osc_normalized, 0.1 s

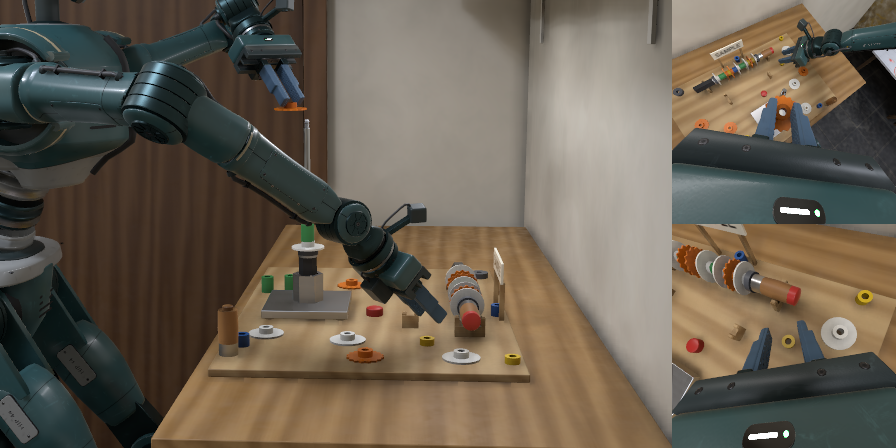R 643 -179 65, 57 41 -71, 58 -81 0, 37. L 417 39 365, 49 -49 -72, -71 -70 -1, 20. Base. Camera 608 -1625 453, -7 98 -18, 100 7 0

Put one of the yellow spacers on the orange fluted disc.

[0.001, 0.000, -0.025, 0.000, 0.000, 0.000, 0.33, 0.034, -0.036, 0.000, 0.000, 0.000, 0.000, 1.00, 0.000, 0.000, 0.000]
